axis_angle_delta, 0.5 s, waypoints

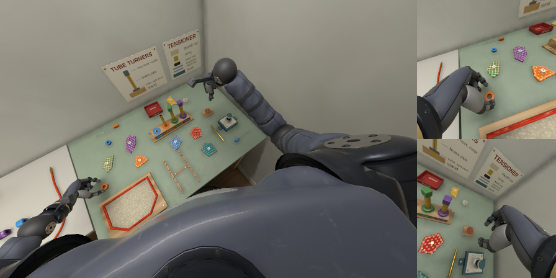R 540 -175 1013, 0 0 -100, 100 0 0, 20, tips 15 23 124, 15 71 126, 6 43 74, -10 40 66, -22 39 59. L 349 417 843, 13 -40 -91, -95 -32 0, 24, tips 15 -20 124, 15 -73 126, 7 -44 74, -10 -40 66, -21 -39 59. Base. Camera 108 -21 1498, 41 -14 -90, -33 -94 0

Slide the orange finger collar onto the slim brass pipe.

right position: 0.0 0.0 0.0; thumb: 0.0 0.0 0.0; index: 0.0 0.0 0.0; middle: 0.0 0.0 0.0; ring: 0.0 0.0 0.0; little: 0.0 0.0 0.0
left position: 0.0 -0.1 -2.8; gripper: 2.4; thumb: 0.0 0.0 0.0; index: 0.0 0.0 0.0; middle: 0.0 0.0 0.0; ring: 0.0 0.0 0.0; little: 0.0 0.0 0.0
base: 0.0 0.0 0.0
